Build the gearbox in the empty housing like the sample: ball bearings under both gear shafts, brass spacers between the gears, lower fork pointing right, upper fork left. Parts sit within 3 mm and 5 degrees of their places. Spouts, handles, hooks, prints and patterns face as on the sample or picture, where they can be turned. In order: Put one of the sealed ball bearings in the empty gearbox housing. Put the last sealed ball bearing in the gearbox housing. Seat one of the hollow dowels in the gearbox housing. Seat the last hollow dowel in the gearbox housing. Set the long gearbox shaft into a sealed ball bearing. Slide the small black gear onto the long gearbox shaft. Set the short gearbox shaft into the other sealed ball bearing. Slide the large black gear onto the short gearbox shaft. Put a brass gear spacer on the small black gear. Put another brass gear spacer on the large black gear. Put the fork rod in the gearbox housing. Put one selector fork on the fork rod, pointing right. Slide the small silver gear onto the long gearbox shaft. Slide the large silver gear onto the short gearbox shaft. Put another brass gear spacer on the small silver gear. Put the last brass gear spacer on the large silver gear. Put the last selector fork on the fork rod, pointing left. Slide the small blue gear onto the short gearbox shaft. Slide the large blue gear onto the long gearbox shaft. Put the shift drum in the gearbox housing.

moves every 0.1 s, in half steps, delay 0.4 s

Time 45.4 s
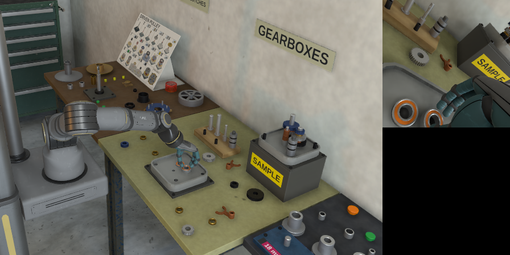C531 R508723562500600500598500522018t513524604i520554606m505555606e434646500

Rt501508498i499496499m500495498
R500502500t500496502i500503501m500503501
R500508500t500497501
R500514500m500503501
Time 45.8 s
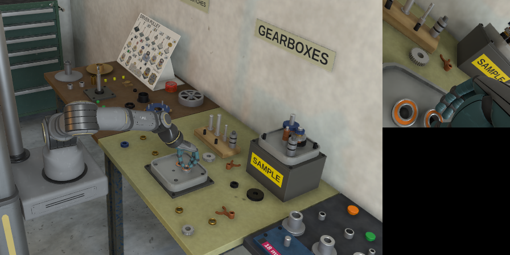C531 R508723562500600500598500522007t513529603i520549605m505550604e434646500

R502516501
R500518500
R500522500
R500524500
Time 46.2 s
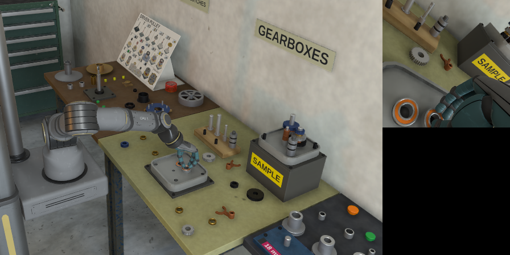C531 R508724561500600500598500522010t513528604i520551605m505551605e434646500

R500530500i500502500e512516495
R500524500
Ri501502500
R502518501t500499501
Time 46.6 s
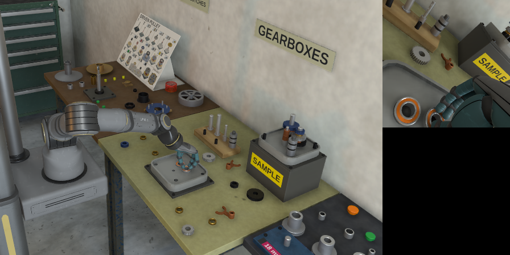C531 R508725561500600501598500522011t513527604i520550605m505551605e435647500

R502510501t500505499i500498500m500498499
R502504501t502515495i499493498m500493497
Rt503524490i498489496m499489495
Rt502519492
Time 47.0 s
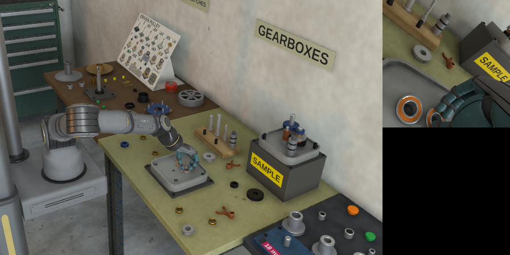C531 R508726562500600501598500522011t513527604i520551605m505551605e436648499

Rt499488504i501506502m500506503
hold
hold
R503488503t500489502i501510502m501509502
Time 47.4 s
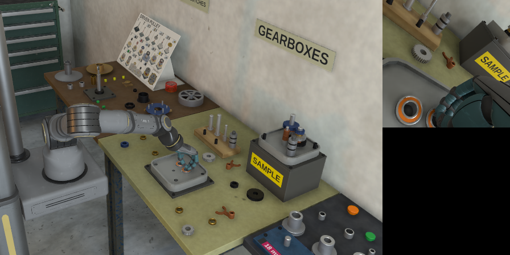C531 R509726562500600501598500522000t514541600i519546603m505544602e436648500

R504476507500502500500t500487501i500512501m501510501
R514462523498508499500t500490501
R525460541498514499500t500496500i500502500m500502500
R542466569500520500500t499500500
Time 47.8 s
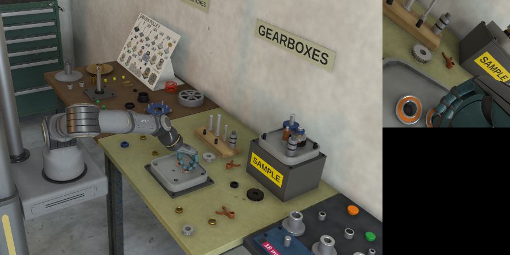C531 R508726561500600501598500522005t513531603i520549604m505550604e436648499

R553476587500526500500t500501500e577502571
R560486600500530500500i500499500e587512587
R561490604500532500500i500499500e586520597
R562492605500532500500e578526607
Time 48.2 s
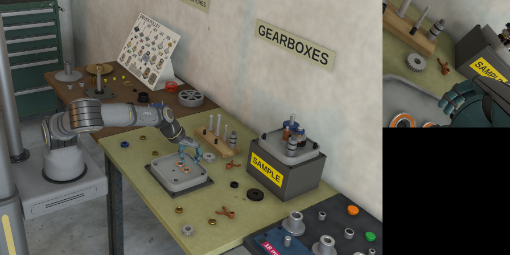C531 R511720566500600500599500516026t513520605i520559605m506558605e437645502

R562492606501532498500e570534613
R561494604501532498500e560540618
R559494601501530498500e550546619
R554498590500528500500e538548616
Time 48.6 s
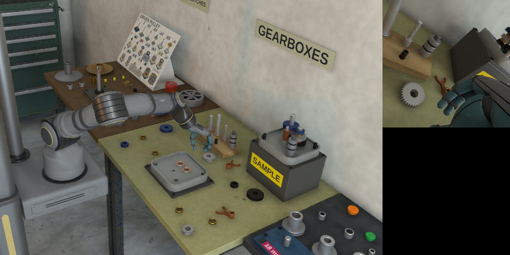C531 R521717583499600500600501498024t513521605i520557605m505557605e451646517

R546504577500524500500e525548604
R532516554499516498500e514540577
R518522530499510498500
R509518513
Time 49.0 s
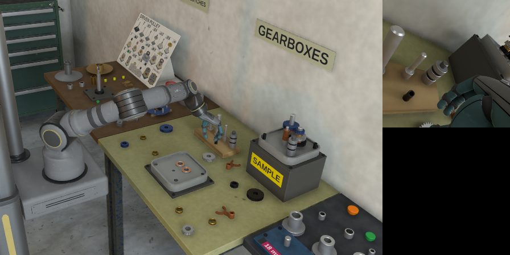C531 R532716601499600501598501479023t513521605i520557605m505557605e462653537

hold
hold
hold
hold
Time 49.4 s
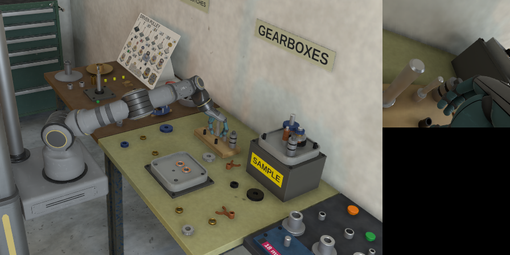C531 R537719610500600500595500470023t513521605i520557605m505557605e466661552

hold
R501498498
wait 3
R501514498
R501528498
R501536498
R501532498
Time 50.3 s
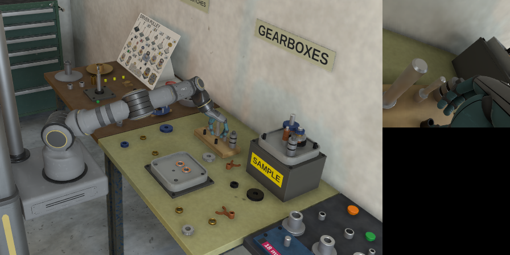C531 R538719611500600500595500469023t513521605i520557605m505557605e466661553

R501524498
R500516500
R500508500
hold
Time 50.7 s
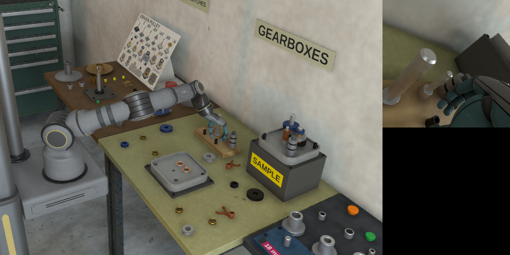C531 R538724610500600500595500469023t513521605i520557605m505557605e466663553

hold
hold
Rt500505500i500495500m500495500
hold
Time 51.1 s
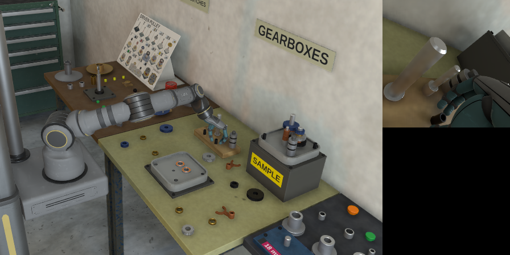C531 R538727611500600500595500469023t513521605i520557605m505557605e467664553

Rt500505500i500495500m500495500
Rt500505500i500494500m500494500
Rt500504500i500495500m500495500
Rt500505500i500494500m500494500
Rt500505500i500494500m500494500
Rt500500499m500499500
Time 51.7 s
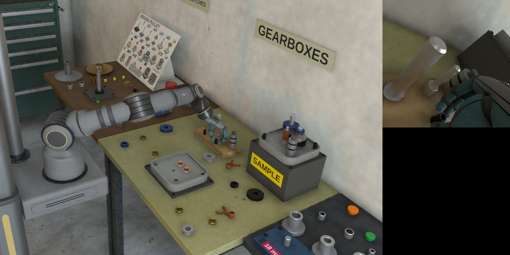C531 R538727610500600500595500469014t513526605i520552605m505553605e467664553

Rt500506498i499497498m500498498
Rt501511496i498497498m500496497
Rt502515495i498496497m499494497
Rt502512496i499496498m499496498
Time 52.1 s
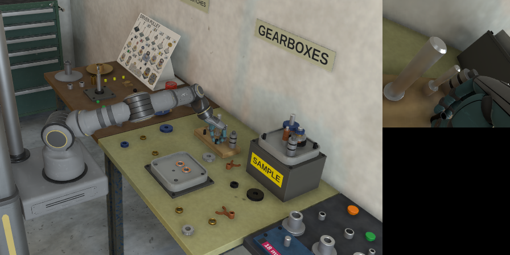C531 R538726610500600500595500469006t513529605i521547606m505547606e467664553

R500492500t501510497i499494498
R500478500m500496498
R501458498
R501444496e494482492
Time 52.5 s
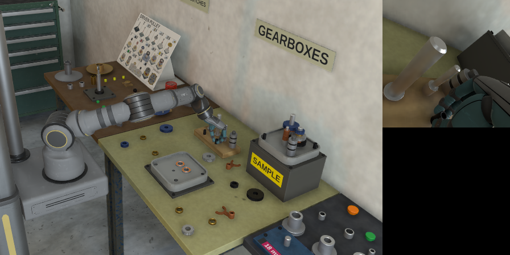C531 R538727610500600500595500469004t513530604i520547606m505547605e467664553

R496436480t501510497i498493497
R489438455
R478450422
R472470393t501511496
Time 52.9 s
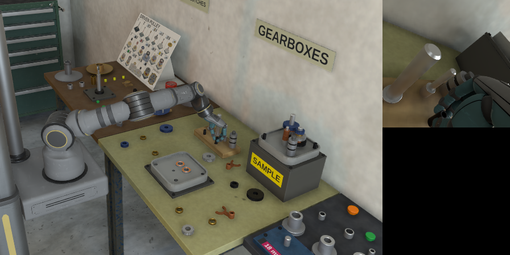C531 R538724611500600500595500469003t513531604i521547606m505546605e466662553

R466488377e463452388
R465498368e452458387
R463500368e444462393
R463498368e435462403
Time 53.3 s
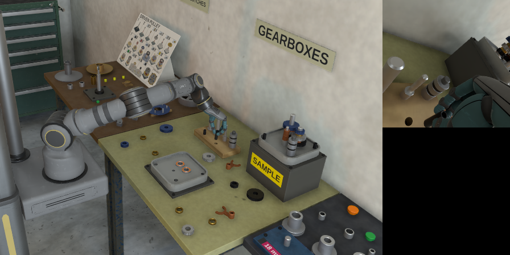C531 R536713604500600500595500469003t513531604i520547605m505546605e464656546

R464500376e434468415
R469504388e436476428
R477512411
R485522439
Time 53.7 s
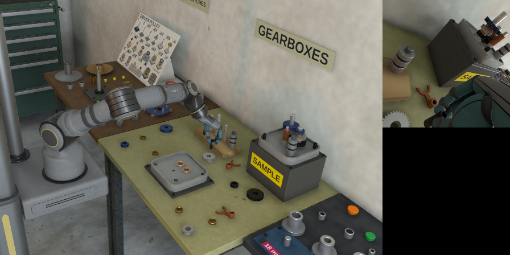C531 R530712582501600500595499470003t513531604i521547605m505546605e456647527

R493522469
R498516487
hold
hold
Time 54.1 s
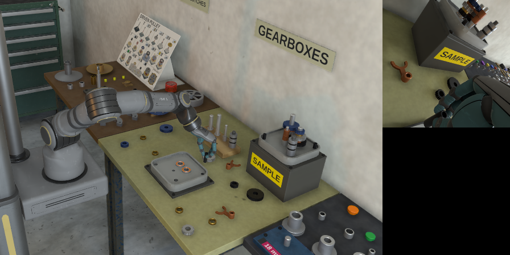C531 R524712561500600500595500470003t513531604i521547605m505546605e445643513

hold
hold
hold
R499500502i498492497
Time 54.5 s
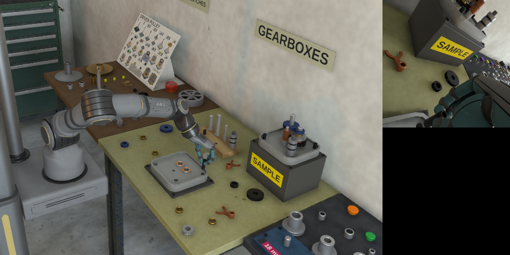C531 R523715557500600500595500469003t513531604i521547605m505546605e444643511

hold
R501500502
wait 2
R500500500
hold
R498504499499500496500
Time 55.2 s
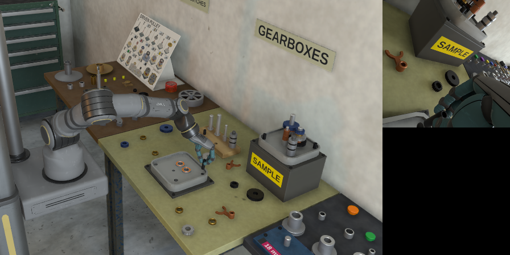C531 R523715558500600500595500469003t513531604i521547605m505546605e444643511

R496512501496500486500
R494520500494500484500
R496524501
R499520502499500496500
R502516501
R500510500
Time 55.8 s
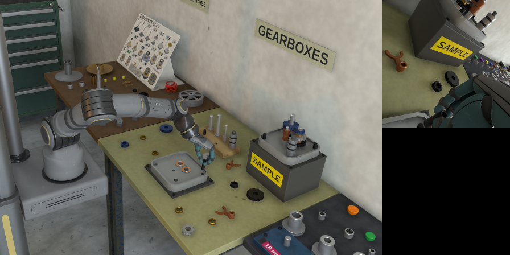C531 R523716557503600499595497469003t513531604i521547605m505546605e443642512

R500508500
R500508500
R502508501
R500508500
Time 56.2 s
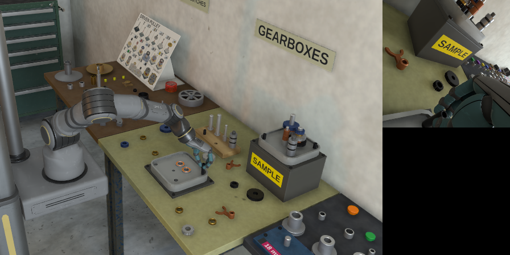C531 R522720558508600498595492470003t513531604i521547605m505546605e444642512

hold
hold
hold
Rt502507498i498493498m500497499
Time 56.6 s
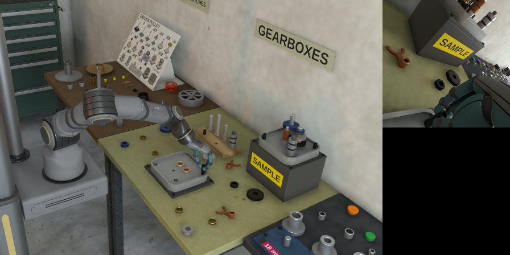C531 R522721557508600498595492470003t512531604i521547605m505546605e445643512

Rt501503499i499498499m500499499
Rt500499500i500501500m500501500
Rt500499500i500501500m500502500
Rt500498500i500502500m500502500
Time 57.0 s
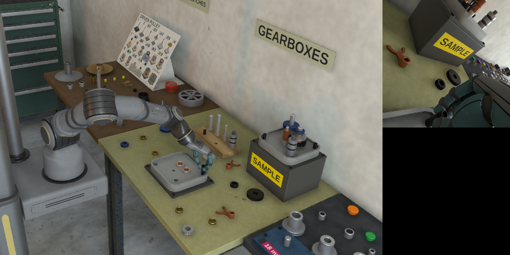C531 R522722557508600498595492470003t512531604i521547605m505546605e445643512

Rt500498500i500502500m500503500
Rt500494500i500507499m500507500
Rt500489500i500512499m500512500
Rt500488500i499513500m500513500
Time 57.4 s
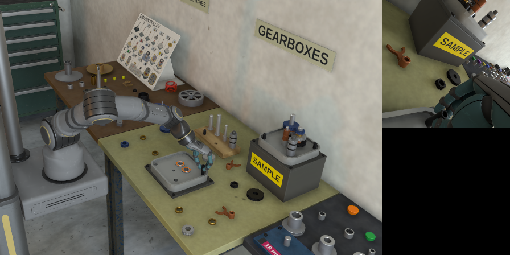C531 R522722557508600498595492470006t512530604i521549606m505548605e445643512

hold
hold
Ri500501500
hold
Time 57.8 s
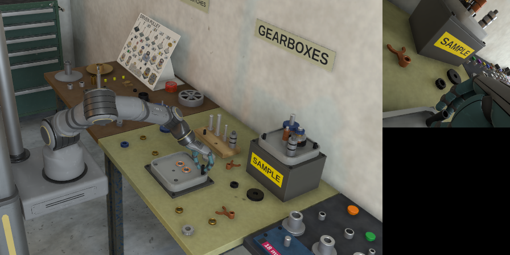C531 R522722557508600498595492470018t512524604i521555605m505554605e445643512

hold
R502498501
R502488501501500504500
R502476501503500509500
R504468499505500512500e493500494
R507468498505500512500
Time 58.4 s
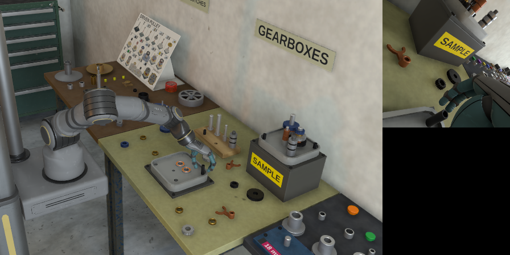C531 R522722557508600498595492470035t512516604i520563605m505564605e445643512

R518476495
R530486490501500504500
R535496490
R532502491
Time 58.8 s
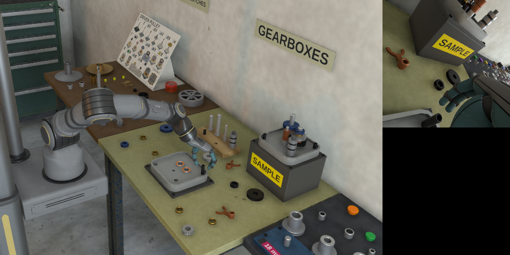C531 R523718558503600499595497469035t512516604i520563605m505564605e444642512

R518504495
R509504497
R502508499
R502512501
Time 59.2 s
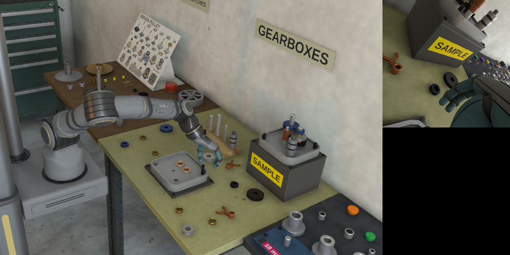C531 R527716556500600500595500469035t512516604i520563605m505564605e445644512

R500516500
R499516502
R500520500
R502524501t502499501
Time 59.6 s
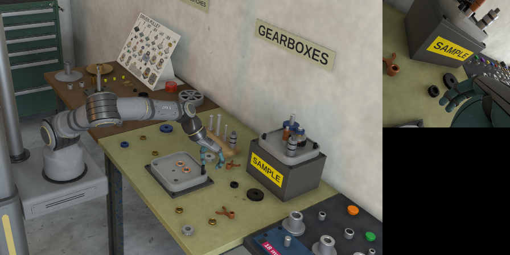C531 R529717555500600500595500469035t512516604i520563605m505564605e447645512

R502526501t502498501
R500528500t503498501
R500530500
R500530500t504498501e508514494
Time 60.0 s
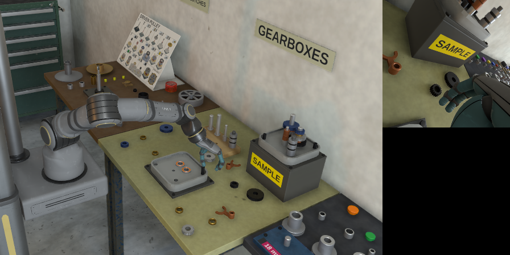C531 R529719555500600500595500469035t511516604i520563605m505564605e447646512

R500530500t504497501
R500530500t504497501
Rt505497501
Rt505496501
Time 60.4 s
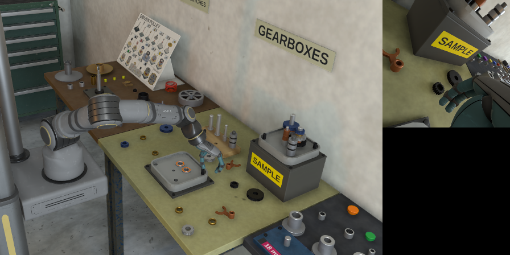C531 R529721556500600500595501469035t511516604i520563605m505564605e448647512

R502516499
R501506498t506495502
R501502498
hold
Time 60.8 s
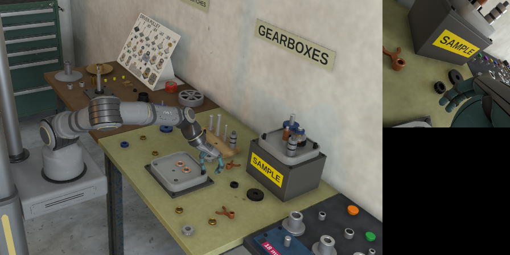C531 R529722556499600500595501470034t511517604i520563605m505564605e449648512

Rt505496501
hold
hold
R500494508t500506499i500495500m500496500
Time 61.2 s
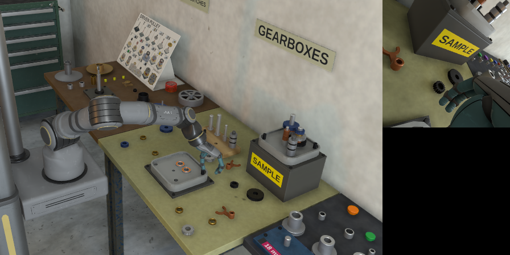C531 R529722555499600500595501469036t513515605i520563605m505564605e449647512

R499484516500502500500t499507499
R500478542500506500500i500495500m500496500
R499480565500508500500t499501499i500499500m500501500
R498486591500510500500t501514496i499493498m500494498e536506553
R497492608500510500500t500501500i500499500m500498500e544514563
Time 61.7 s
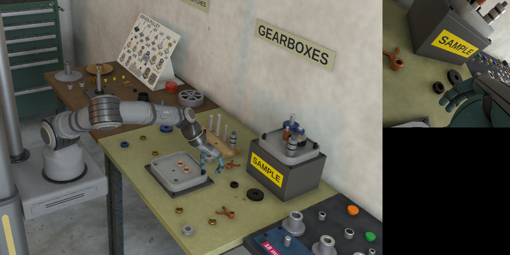C531 R529722555500600500595500469035t514515605i520563605m505563605e448647512

R498494618500512500500t500509498i499495499m500496499e548520575
R496494624501512498500t502522491i499488496m500489496e545520587
R496494624501510498500t499495501i500502500m500500501e541524592
R495494626500508500500t499489503e536528596
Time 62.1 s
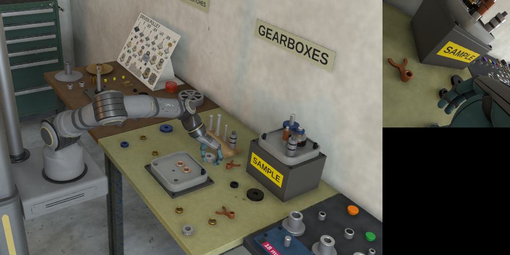C531 R529718565500600500594500466023t513523604i520557605m505560604e451646518

R496496624500508500500i501508503e530532601
R496496624500508500500e522534607
R497496622e513538608
R496494618500504500500e504540610
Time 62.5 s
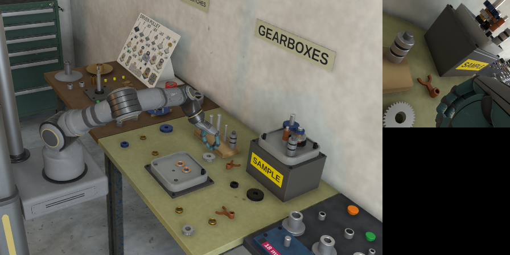C531 R528717586500600500591500459000t514538600i519549603m505551602e459650532

R497498608e496542603
R498504591501502498500e491540591
R499514565
R499520537
